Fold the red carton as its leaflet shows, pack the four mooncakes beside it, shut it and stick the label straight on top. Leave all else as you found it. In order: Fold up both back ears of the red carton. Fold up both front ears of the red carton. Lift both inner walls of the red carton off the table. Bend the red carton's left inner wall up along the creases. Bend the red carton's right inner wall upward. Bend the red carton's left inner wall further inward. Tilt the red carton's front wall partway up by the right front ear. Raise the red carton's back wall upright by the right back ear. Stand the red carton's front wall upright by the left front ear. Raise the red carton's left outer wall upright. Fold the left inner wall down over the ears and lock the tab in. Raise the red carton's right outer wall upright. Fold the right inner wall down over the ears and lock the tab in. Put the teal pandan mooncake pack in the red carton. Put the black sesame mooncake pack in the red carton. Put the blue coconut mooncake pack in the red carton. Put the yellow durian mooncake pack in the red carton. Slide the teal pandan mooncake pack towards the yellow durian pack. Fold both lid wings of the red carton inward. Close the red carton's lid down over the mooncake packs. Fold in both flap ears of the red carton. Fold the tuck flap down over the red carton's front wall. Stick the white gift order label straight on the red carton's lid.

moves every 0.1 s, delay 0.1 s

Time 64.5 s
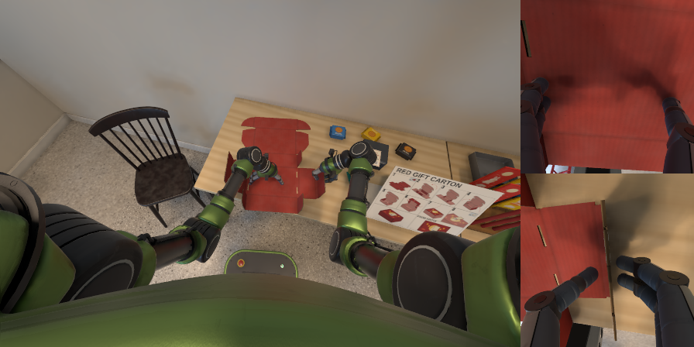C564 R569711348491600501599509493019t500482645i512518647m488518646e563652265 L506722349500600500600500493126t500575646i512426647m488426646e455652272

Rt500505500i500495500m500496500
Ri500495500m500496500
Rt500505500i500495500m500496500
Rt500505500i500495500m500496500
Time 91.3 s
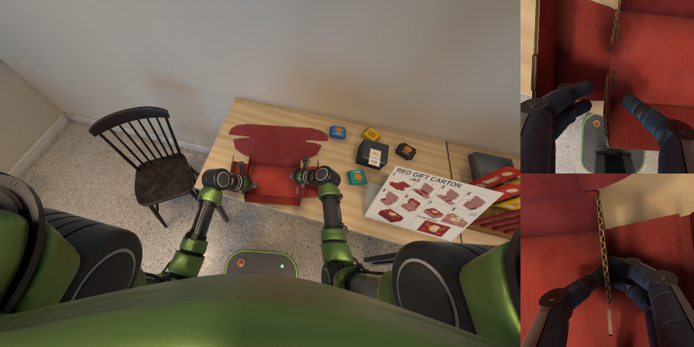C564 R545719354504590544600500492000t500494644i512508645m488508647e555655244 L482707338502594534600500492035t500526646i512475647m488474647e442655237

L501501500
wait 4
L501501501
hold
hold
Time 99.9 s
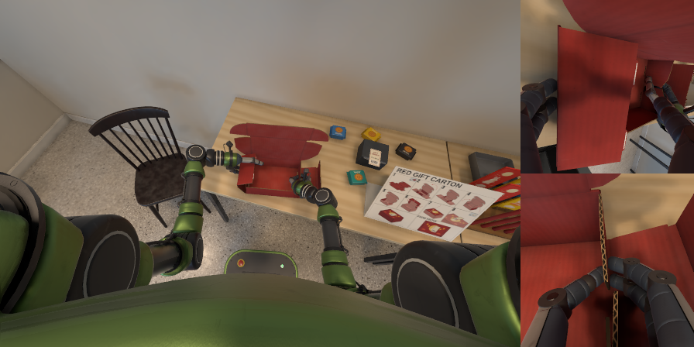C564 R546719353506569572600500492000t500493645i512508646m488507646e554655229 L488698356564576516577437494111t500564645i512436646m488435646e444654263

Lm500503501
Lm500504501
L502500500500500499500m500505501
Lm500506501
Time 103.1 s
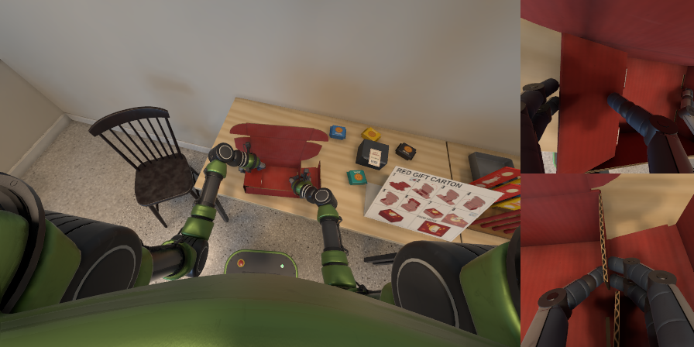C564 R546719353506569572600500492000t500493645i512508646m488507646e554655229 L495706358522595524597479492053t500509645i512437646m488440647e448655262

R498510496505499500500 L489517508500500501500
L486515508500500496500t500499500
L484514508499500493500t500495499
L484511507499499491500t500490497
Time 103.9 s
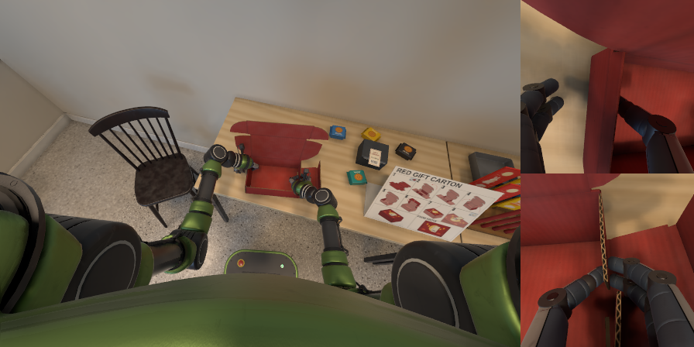C564 R546719353506569572600500492000t500493645i512508646m488507646e554655229 L488715362527593523596474492051t500507645i512437646m488441648e447654266

Lt500496497
Lt500498498
Lt500499498
Lt500499499
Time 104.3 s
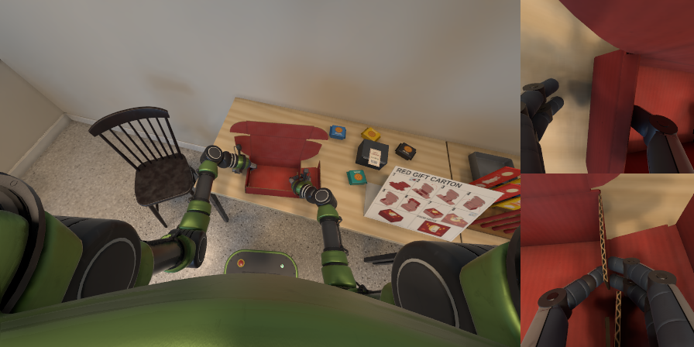C564 R545719353506569572600500492000t500493645i512508646m488507646e554655229 L487715362532592523595469492052t500508645i512437646m488441648e446654266

Lt500501500i500510502m500510501
Lt500502501
Lt500498500i500510501m500510501
Lt500495500i500510501m500510501
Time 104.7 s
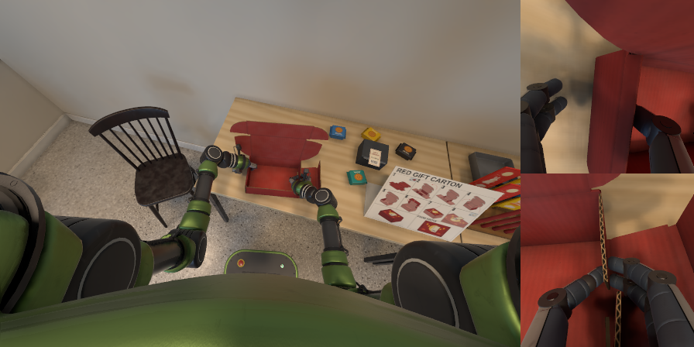C564 R546719353506569572600500492000t500493645i512508646m488507646e554655229 L486715362532592523595469492050t500512645i512443648m488447648e446654266

Lt500494500i500510501m500510500
Lt500494500i500510500m500510500
Lt500492498i500510500m500510500
Lt500491497i500509500m500508500
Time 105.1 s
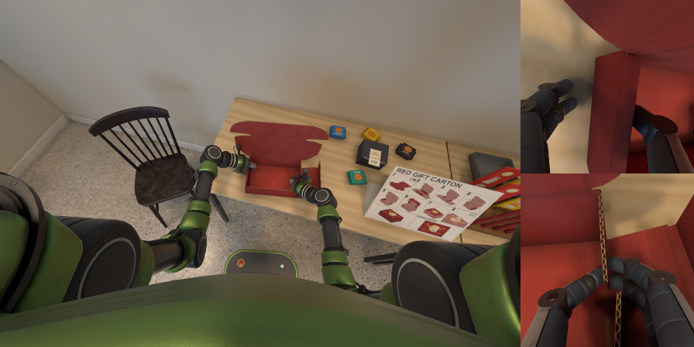C564 R546719353506569572600500492000t500493645i512508646m488507646e554655229 L486715362532592523595469492037t500511647i512454649m488458649e446654266

Lt500491495i500507500m500507500
Lt500494496i500507500m500507500
Lt500497497i500507500m500507500
Lt500498497m500507500
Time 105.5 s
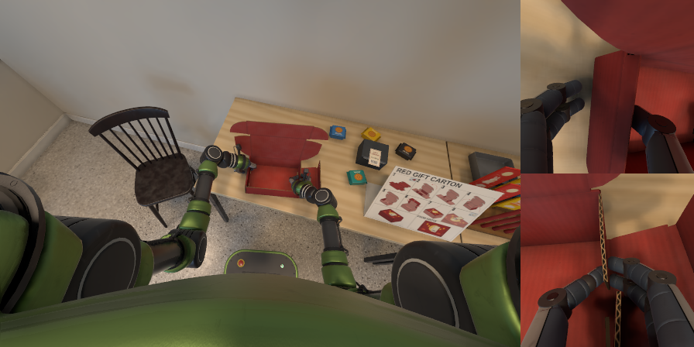C564 R545719353506569572600500492000t500493645i512508646m488507646e554655229 L486715362532592523595469492026t500508646i512463649m488466649e446654266

Lt500498498i500506501m500507500
Lt500498498i500506501m500507500
Lt500497499i500506500m500507500
L499498501t500495499i500507499m500507499
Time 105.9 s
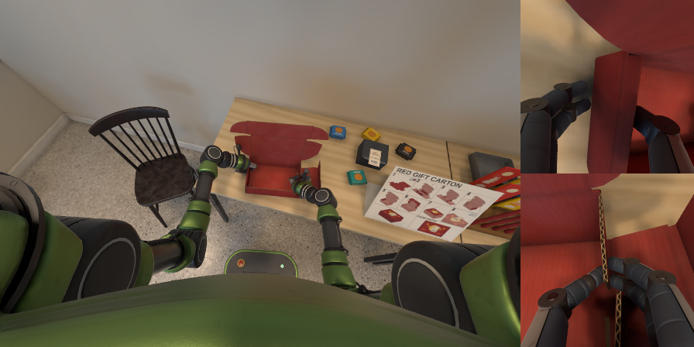C564 R546719353506569572600500492000t500493645i512508646m488507646e554655229 L486715362532592523595469492021t500510645i512470649m488474649e446654266

Lt500494500i500508499m500507499
Lt500495500m500507499
Lt500494500i500506500m500507499
Lt500494499i500506500
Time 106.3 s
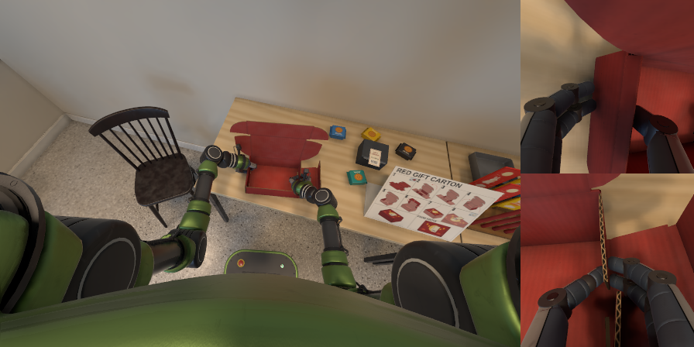C564 R546719353506569572600500492000t500493645i512508646m488507646e554655229 L486715362532592523595469492013t500510646i512478648m488481649e446654266

R498508497t500507497i500496498m500494498 Lt500498499i500510498m500505498
R498503496t500499500i500499500m500499500 Li500510498
R498497495504499500500t500498500i500502500m500501500 Li500509498
R498490492501500500500t500498500i500503500m500503500 Lt500492497i500504498m500507498
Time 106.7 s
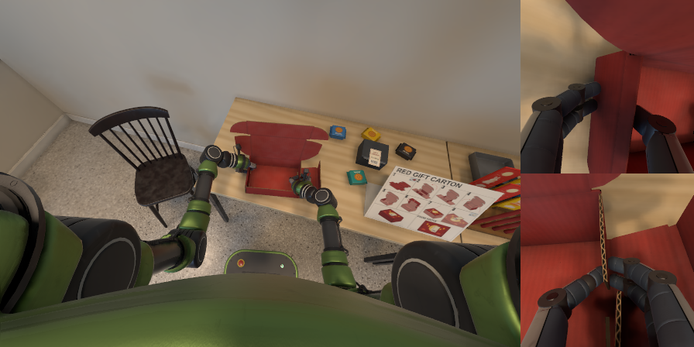C564 R546719353506569572600500492000t500492645i512508646m488508647e554655229 L486715362532592523595469492010t500511647i512485648m488482648e446654266

R497480489497500501500t500497500i500504500m500504500 Lt500487495i500504497m500508497
R496470485491500503500t500492500i500508500m500508500 Lt500485494i500506497m500510497
R495463484485500505500t500489500i500510500m500511500 Li500508497
R494461484481500507500 Lm500512496
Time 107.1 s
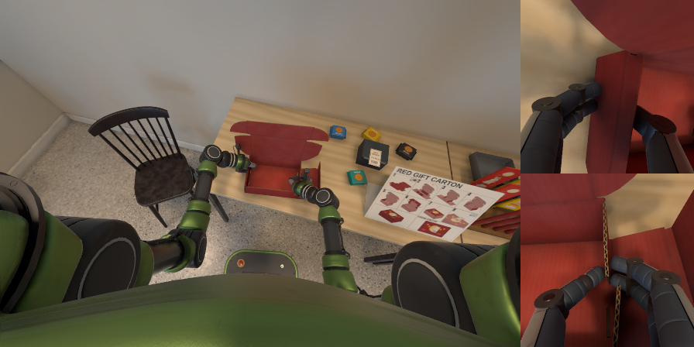C564 R544713349505572569600501492007t500488646i512513646m488512647e554654225 L486715362532592523595469492008t500509647i512485647m488482648e446654265

R491462487480499509500t500494500
R486467489481498511500
R479474492482497513500
R472483494484496515500
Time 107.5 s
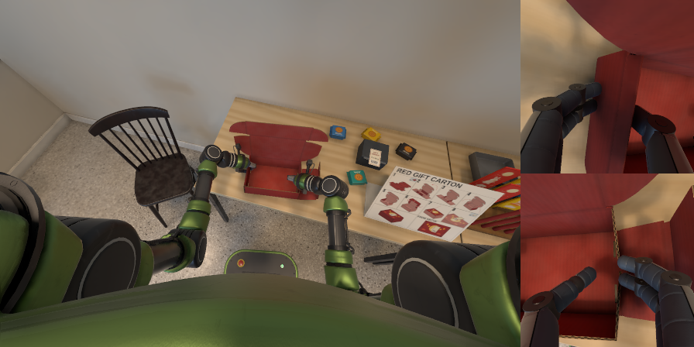C564 R541701344497586552599509492025t500478646i512520646m488520647e554654228 L486715362532592523595469492008t500509647i512486647m488483648e446654266

R466490497485495516500
R463495498486495517500
R462496499486495518500
R462496499487495518500
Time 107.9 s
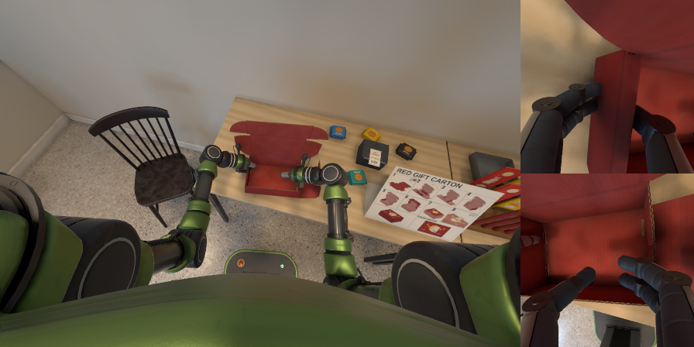C564 R530697342478591534597525494026t500478646i512521646m488521647e555655236 L486715362532592523595469492008t500509647i512485647m488483648e446654266

R461496499487495518500
R461497498488495518500
R461498499489495516500
R460498500491496514500
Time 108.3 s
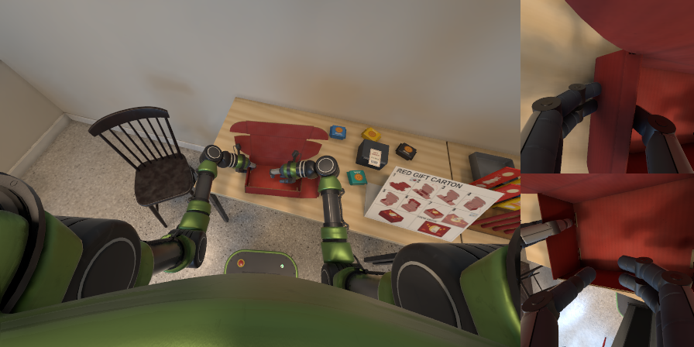C564 R516695342458589518590544494026t500478646i512521646m488521647e555655244 L486715362532592523595469492007t500509647i512485647m488483648e446654265

R459498501494497512500
R458498502497498510500
R458499501498498509500
R457499502499499509500
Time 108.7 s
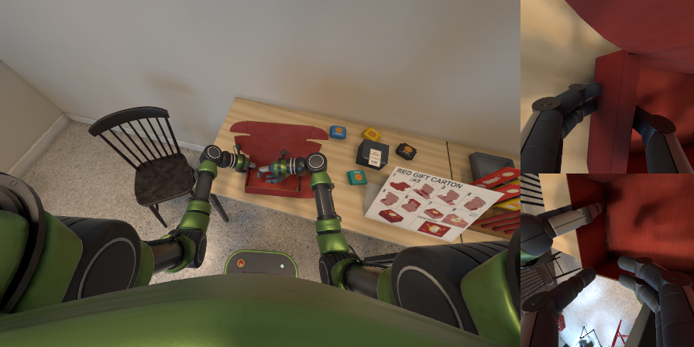C564 R502695342444582509582557493026t500478646i512521646m488521647e554655249 L486715362532592523595469492007t500509647i512486647m488483648e446654265

R457499502499499509500
R457499502499499508500
R466499502499499506500
R479499500500499504500
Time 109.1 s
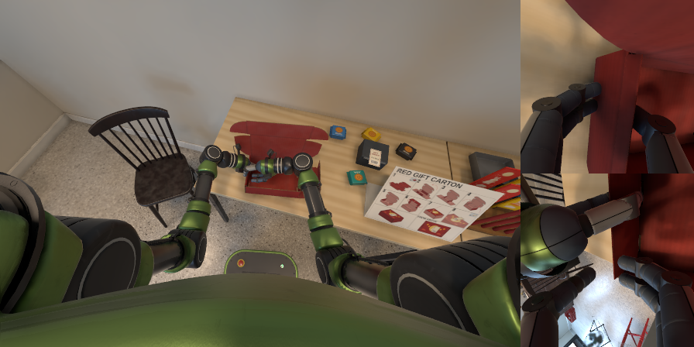C564 R487694343436577506576564493026t500478646i512521646m488521647e553655254 L486715362532592523595469492007t500509647i512486647m488483648e446654265

hold
hold
hold
hold
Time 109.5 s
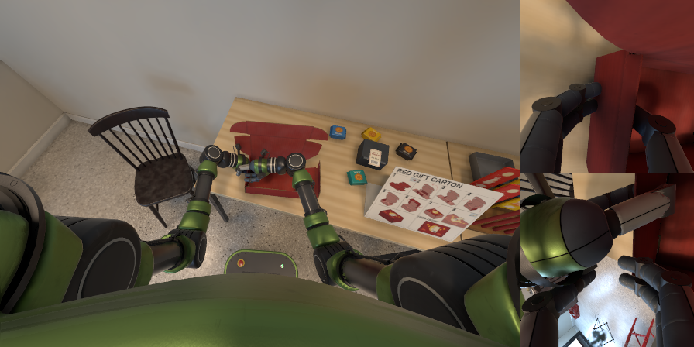C564 R482694343433574506574567494026t500478646i512521646m488521647e552654255 L486715362532592523595469492007t500509647i512486647m488483648e446654265

hold
hold
L500499498
hold
L500498498
R501499498
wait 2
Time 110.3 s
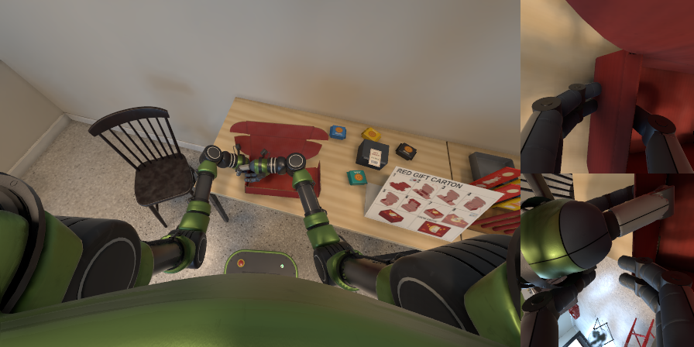C564 R482694343433574506574567494026t500478646i512521646m488521647e552654255 L486715362532592523595469492008t500509647i512486647m488483648e446654265

R500505501500501500500
R500511502
R500513502
R501511500
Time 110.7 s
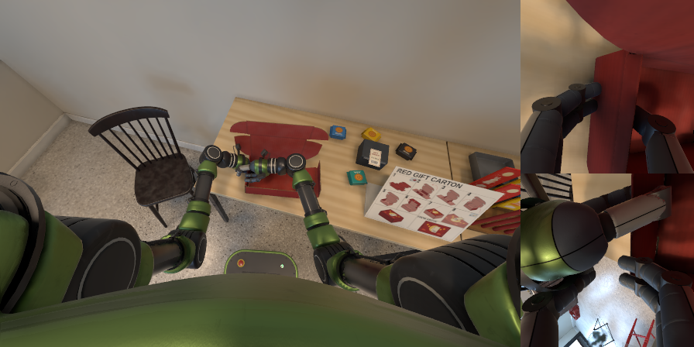C564 R482696343433574506574567493026t500478646i512521646m488521647e552654255 L486715362532592523595469492008t500509647i512485647m488483648e446654265

R501510499i500502501 L500499499
R501511499i500504502m500505502
R501512499i500507503m500507502
R501513499i500510504m500511503
